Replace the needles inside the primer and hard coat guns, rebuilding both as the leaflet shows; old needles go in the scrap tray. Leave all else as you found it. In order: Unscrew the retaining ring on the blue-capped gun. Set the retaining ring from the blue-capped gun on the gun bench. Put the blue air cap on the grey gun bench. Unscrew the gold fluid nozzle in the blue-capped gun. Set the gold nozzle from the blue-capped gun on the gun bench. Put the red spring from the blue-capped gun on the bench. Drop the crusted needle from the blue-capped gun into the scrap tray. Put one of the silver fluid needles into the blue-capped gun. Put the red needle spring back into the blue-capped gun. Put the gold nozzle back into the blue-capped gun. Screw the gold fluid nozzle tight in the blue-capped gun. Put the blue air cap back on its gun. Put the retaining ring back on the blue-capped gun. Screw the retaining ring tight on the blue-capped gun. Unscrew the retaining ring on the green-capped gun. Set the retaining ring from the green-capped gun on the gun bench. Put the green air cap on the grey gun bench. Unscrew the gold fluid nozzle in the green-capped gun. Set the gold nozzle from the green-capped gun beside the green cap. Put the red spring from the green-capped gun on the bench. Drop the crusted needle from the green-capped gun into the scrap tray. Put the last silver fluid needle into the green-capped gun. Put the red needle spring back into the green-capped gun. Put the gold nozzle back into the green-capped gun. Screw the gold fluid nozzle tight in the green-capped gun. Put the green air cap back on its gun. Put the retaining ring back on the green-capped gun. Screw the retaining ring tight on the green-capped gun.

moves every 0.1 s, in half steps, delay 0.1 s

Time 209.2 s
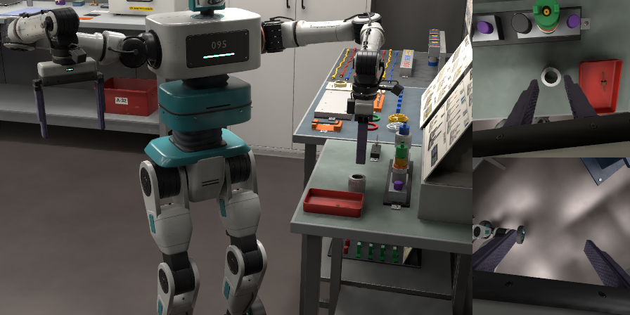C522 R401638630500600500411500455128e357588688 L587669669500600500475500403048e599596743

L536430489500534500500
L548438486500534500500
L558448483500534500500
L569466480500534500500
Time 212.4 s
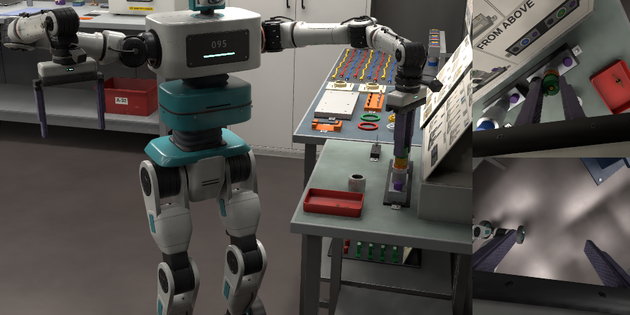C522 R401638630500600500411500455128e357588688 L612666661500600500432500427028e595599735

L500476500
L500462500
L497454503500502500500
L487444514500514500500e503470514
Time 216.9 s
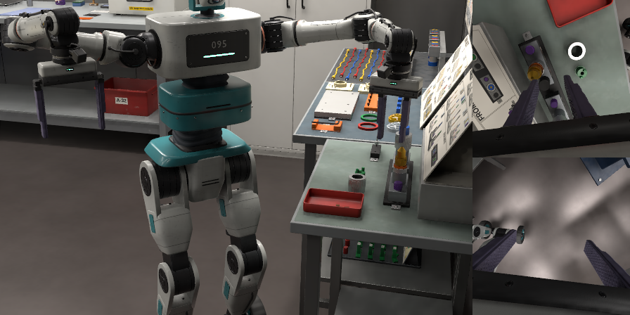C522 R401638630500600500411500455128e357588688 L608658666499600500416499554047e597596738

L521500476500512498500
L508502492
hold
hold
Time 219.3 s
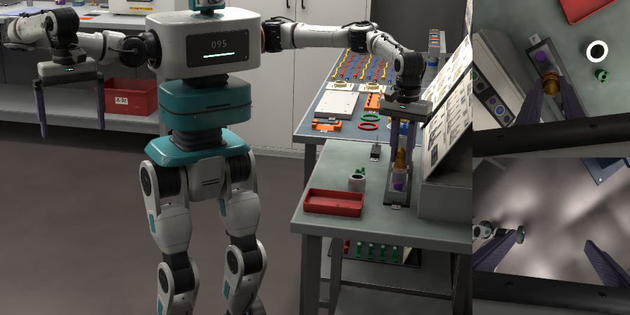C522 R401638630500600500411500455128e357588688 L612672662500600500409500542029e596603735

L501500498498396500500
L501500498500396500500
L501500498500396500500
L501500498500396500500e498494500
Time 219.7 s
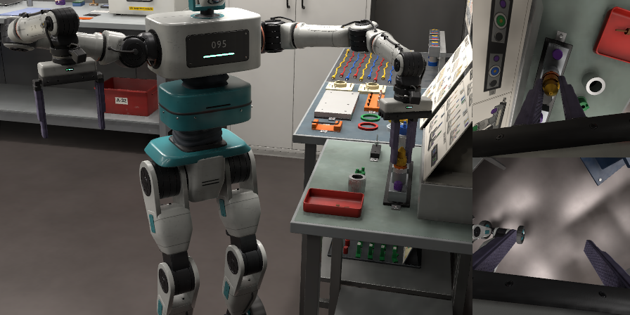C522 R401638630500600500411500455128e357588688 L611672662500600500406500466029e596602735

L503500497500396500500
L503500497500396500500
L504500499500394498500
L504500499500394498500e499490502
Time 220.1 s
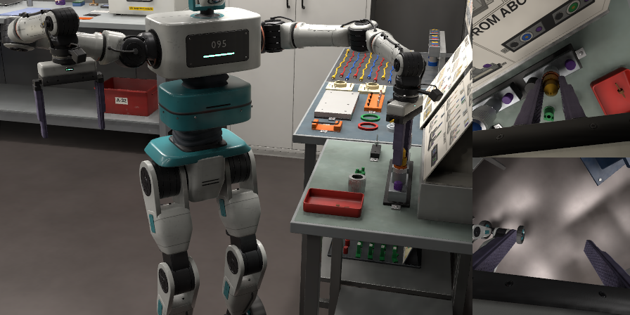C522 R401638630500600500411500455128e357588688 L611672662500600500457500410029e596601735

L504500499500396500500
L504500499500396500500
L504500499500396498500
L504500501500396498500e500492502
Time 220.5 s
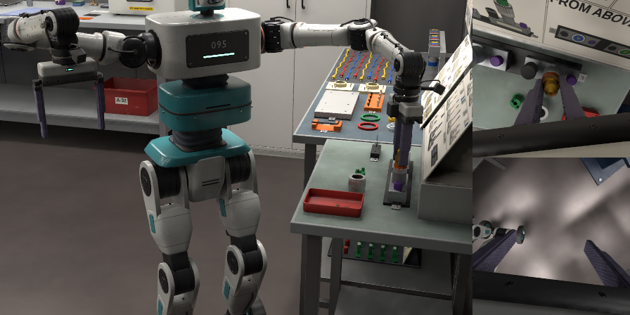C522 R401638630500600500411500455128e357588688 L611672661500600500533500406029e595600735

L504500501500396498500
L504500501500396500500
L504500501500402500510
L502500501500440498500e500494502
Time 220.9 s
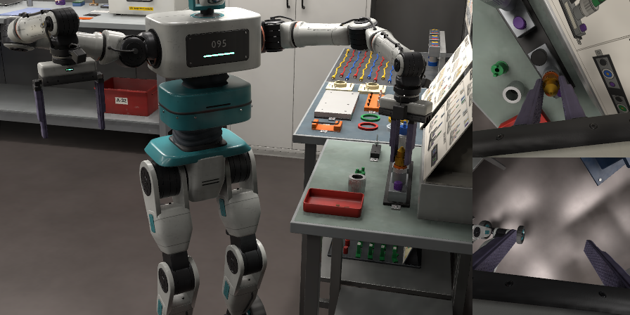C522 R401638630500600500411500455128e357588688 L611672661500600500590500456029e595600734

L502500501500478498500
hold
hold
hold
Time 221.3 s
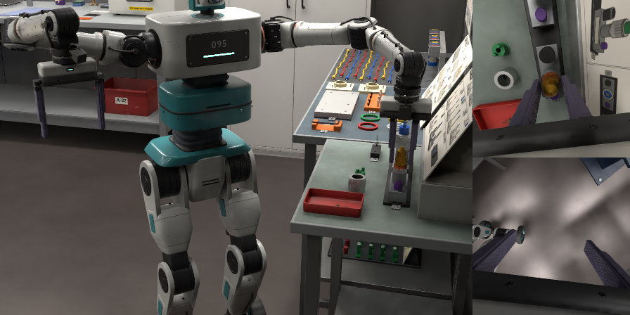C522 R401638630500600500411500455128e357588688 L612672661501600500596499473039e595599735

L500500500500508500500
L500500500500548500500
L500502502500588500500
L500502500500606500500e500498502
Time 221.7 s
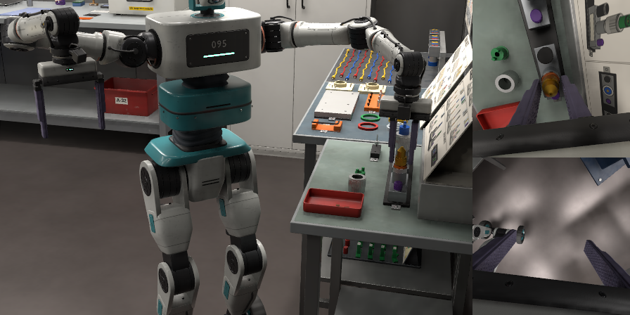C522 R401638630500600500411500455128e357588688 L612672661501600500587499450039e596600735

L500500500500610500500
L500498498500612500500
L500500500502610500500
L500500500502610500500
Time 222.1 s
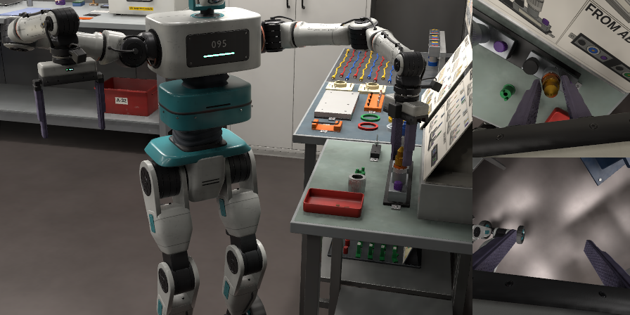C522 R401638630500600500411500455128e357588688 L612672661500600499522499402039e596601735

L498500500502610500500e498498500
L500500500500610500500
L500500500500612500500
L500502502500610500500
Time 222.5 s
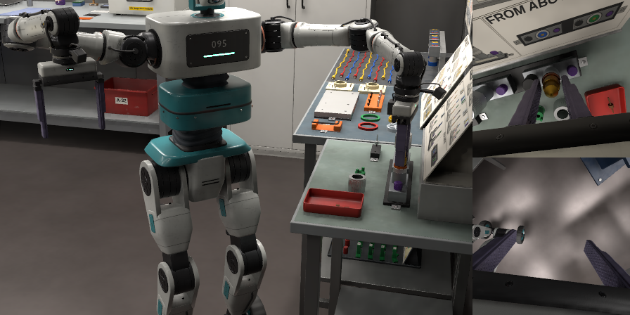C522 R401638630500600500411500455128e357588688 L612672661500600500442500418039e596601735

L500500500500610500500e500502500
L500498500500610498500
L500498500500610498500
L500500500502610500500e497500497
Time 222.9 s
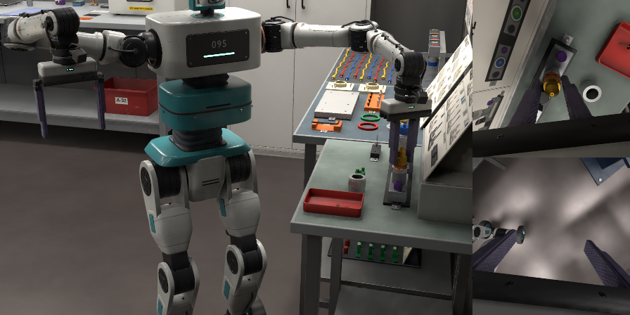C522 R401638630500600500411500455128e357588688 L612672662500600499401500488039e596602736

L500502500502610500500
L500500498500612500500
L500500500500612500500e500502500
L500500500500610498500
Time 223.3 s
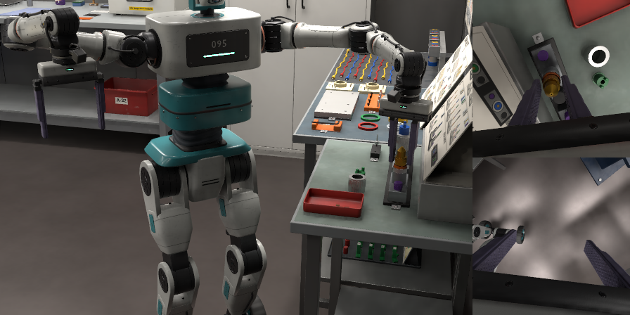C522 R401638630500600500411500455128e357588688 L612672661500600500425500566039e596603735

L500500500500610498500
L500502502500610500500e500498502
L502500500500610500500
L500498498500610500500
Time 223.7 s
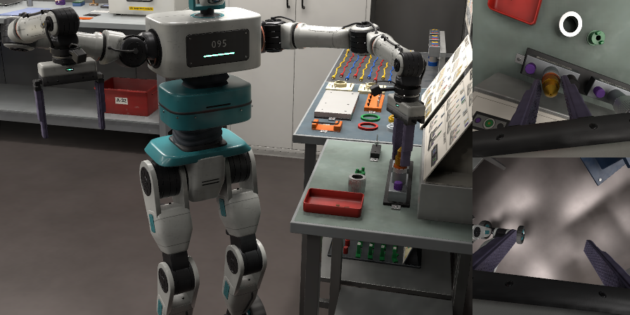C522 R401638630500600500411500455128e357588688 L612672662500600500498500600039e596603735

L500500500500610500500
L500502500500610498500
L500500500500604498500e501498498
L500498500500564500500
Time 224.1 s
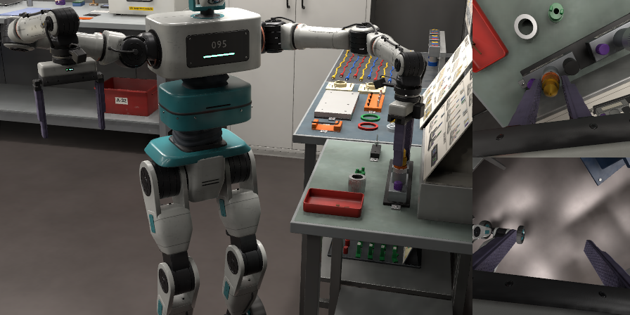C522 R401638630500600500411500455128e357588688 L612672662501600500573500569039e596604735

L500498500500522500500
hold
L500502500500500500461
hold
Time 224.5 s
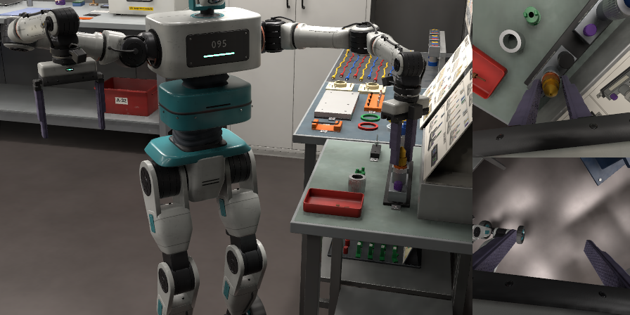C522 R401638630500600500411500455128e357588688 L612672662501600500584500554039e596603735

hold
hold
hold
hold
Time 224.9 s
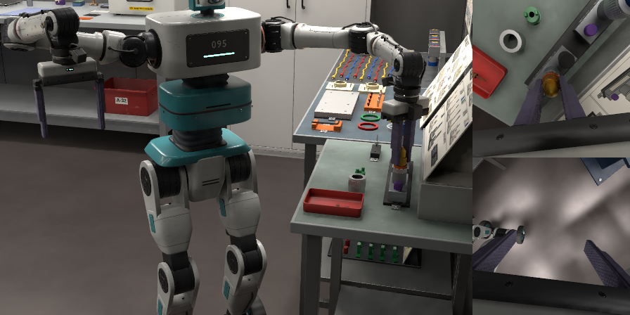C522 R401638630500600500411500455128e357588688 L611672661500600500584500554029e596603735

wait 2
L502498500500454500500
L502498500500406500500
L502498500500390500500e498494500
L502498500500388500500
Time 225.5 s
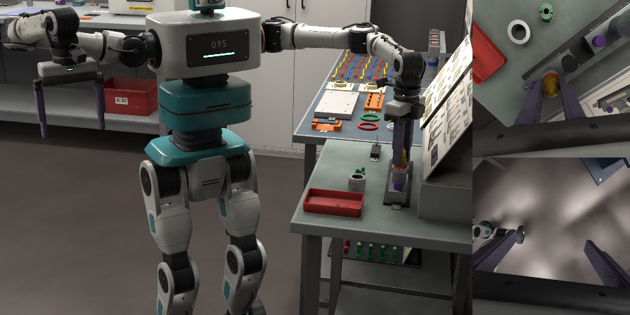C522 R401638630500600500411500455128e357588688 L611672661501600500553500585029e596603735

L502498500500388500500
L502498500498388500500e500494502
L502498500498388500500
L502498500498388500500
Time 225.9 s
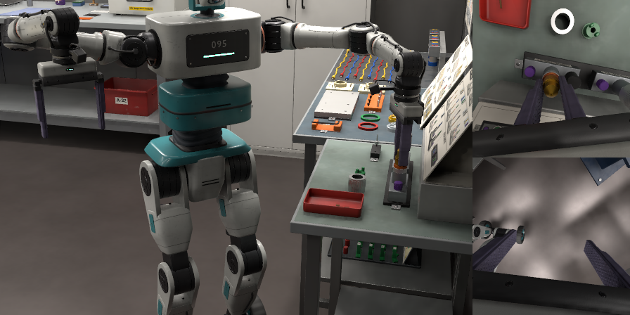C522 R401638630500600500411500455128e357588688 L612672662501600500473500596029e596603735

L502498500498390500500
L502500500498390500500e501492504
L502498500498388500500
L502500500500390500500
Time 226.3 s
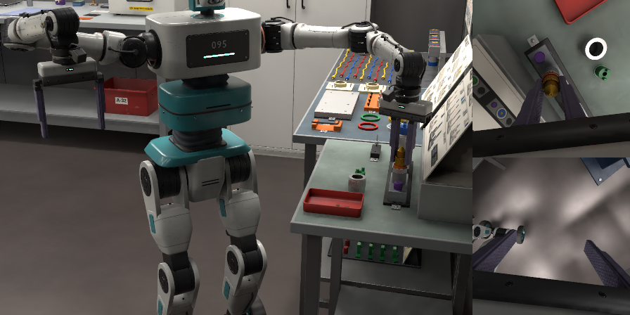C522 R401638630500600500411500455128e357588688 L611672662500600500410500544029e596602735

L502500500500390500500
L502500500500390500500e499494502
L502500500500388500500
L502500500500388500500
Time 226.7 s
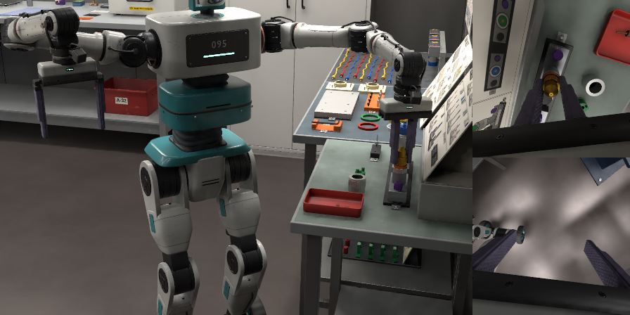C522 R401638630500600500411500455128e357588688 L611672662500600500407500463029e596601735

L502500500500390500500
L502500500500390500500e499494502
L502500500498390500500
L502500500498390500500
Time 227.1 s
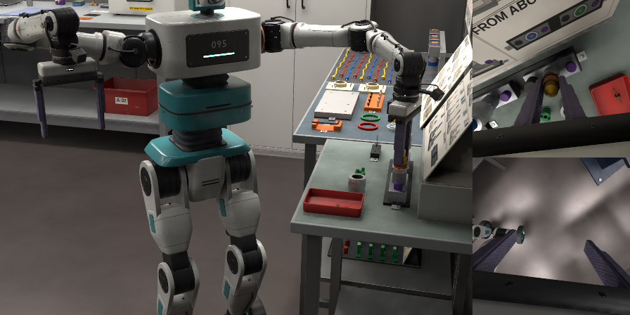C522 R401638630500600500411500455128e357588688 L611672662500600500465500406029e596601735

L502500500498388500500e500490502
L502500500498388500500
L502500500500390500500
L502500500500390500500
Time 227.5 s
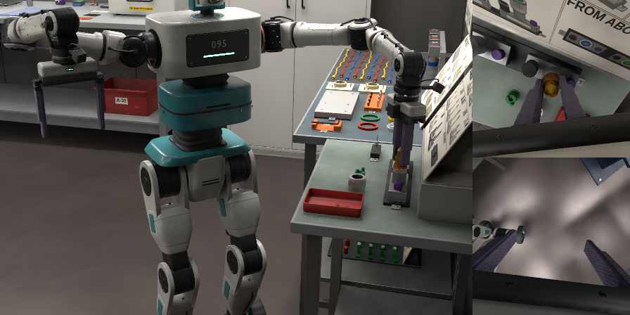C522 R401638630500600500411500455128e357588688 L611672661500600500546500411029e595600735

L502500500500390500500e499494502
L502500500500396500510
L502500500500436498500
L502500500500478498500
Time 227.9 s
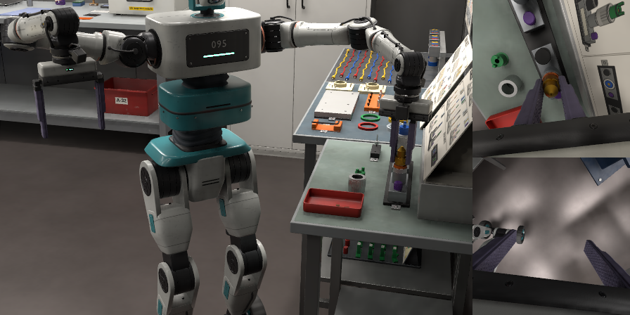C522 R401638630500600500411500455128e357588688 L611672661500600500595500469029e595599735

L502500500500496500500
L500500500500508500500
L498500500500548500500
L498500500500588500500
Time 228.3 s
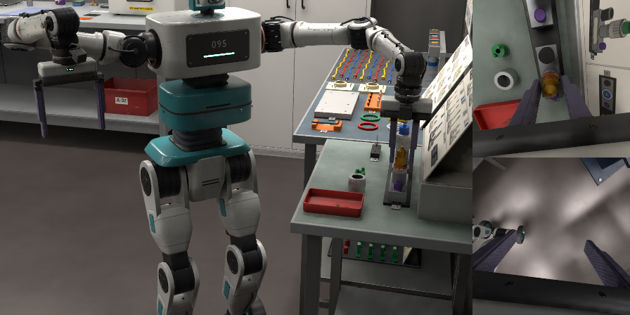C522 R401638630500600500411500455128e357588688 L612672661500600500594500466039e595599735

L500500500500606500500e500500502
L500500500500610500500
L500500500500612500500
L500500502500610500500e501502498
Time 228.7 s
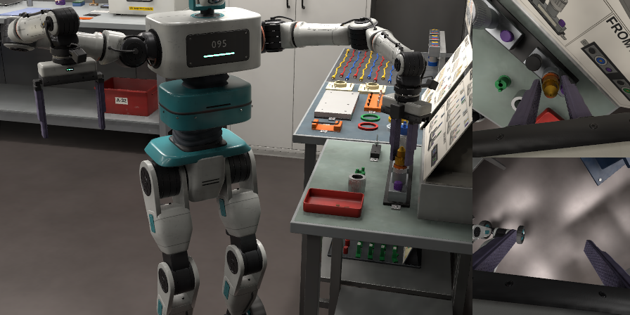C522 R401638630500600500411500455128e357588688 L612672661500600500541500409039e596600735

L500500500500610500500
L500500500500610498500
L500502500501610498500
L500500500502610500500e497500497
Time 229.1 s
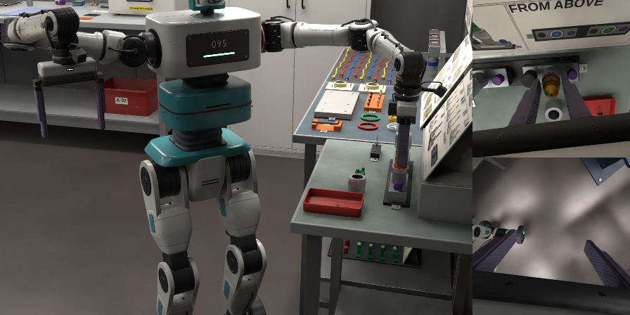C522 R401638630500600500411500455128e357588688 L612672662501600499461500408039e596601735

L500500498500610500500
L500498500500612500500
L500500502502612500500e498498500
L500500500500610500500
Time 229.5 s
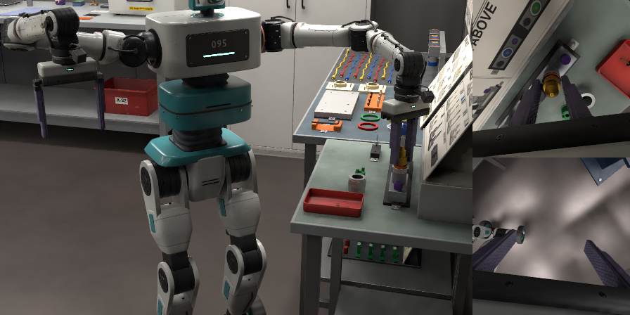C522 R401638630500600500411500455128e357588688 L612672662500600500405500468039e596601735

L500500498500610500500
L500500500500610498500
L500500500500610498500
L500500502502610500500e498498500
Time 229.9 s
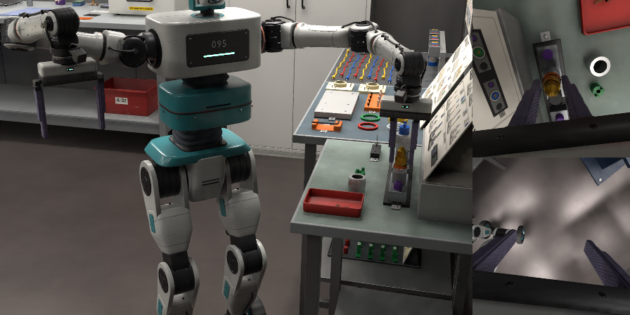C522 R401638630500600500411500455128e357588688 L612672661500600499413501549039e596603735

L500502500502610500500
L500500498500610500500
L500500500500610500500
L500500502500610500500e501496504
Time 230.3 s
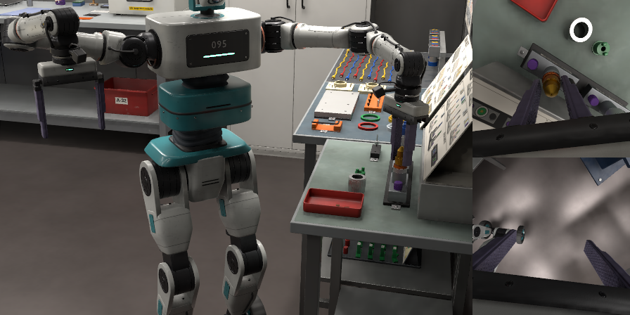C522 R401638630500600500411500455128e357588688 L612672661500600500477500597039e596603735

L500500500500612500500
L501498498500612498500
L500502500500610500500
L500500500500602500500e501500504
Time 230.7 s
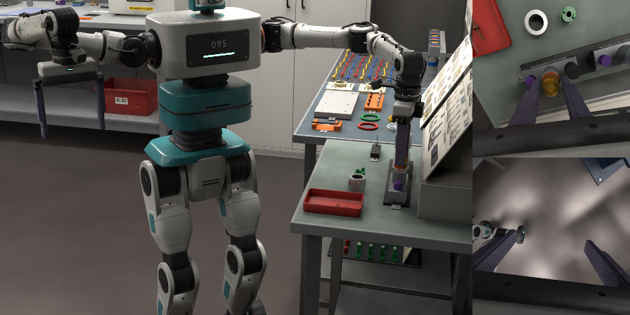C522 R401638630500600500411500455128e357588688 L612672661501600500558500582039e596604735

L500500500500564500500
hold
hold
L500500500500500500461
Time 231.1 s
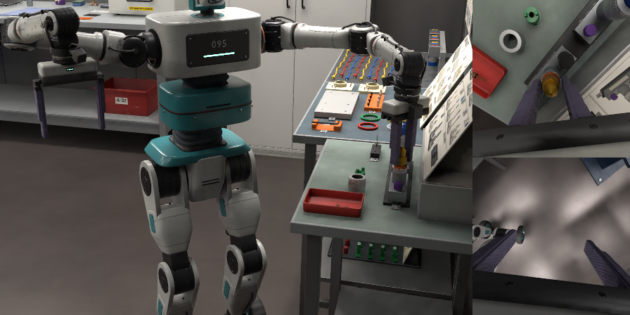C522 R401638630500600500411500455128e357588688 L612672661500600500584500554039e596603735

hold
hold
hold
hold
hold
